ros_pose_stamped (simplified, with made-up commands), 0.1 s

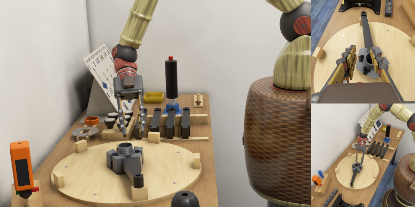R 516 207 130, -28 66 -70, 92 39 0, 37. Base. Camera 87 1429 582, 27 -92 -28, -96 -27 -4
pose: {position: {x: 0.5158, y: 0.2068, z: 0.1303}, orientation: {x: -0.511, y: -0.768, z: -0.213, w: 0.322}}
gripper: {position: 0.0374}
base: {forward: 0.0000, left: 0.0000, turn_left: 0.000}

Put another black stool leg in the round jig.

pose: {position: {x: 0.5304, y: 0.1478, z: 0.1245}, orientation: {x: -0.527, y: -0.757, z: -0.219, w: 0.317}}
base: {forward: 0.0002, left: 0.0001, turn_left: 0.000}
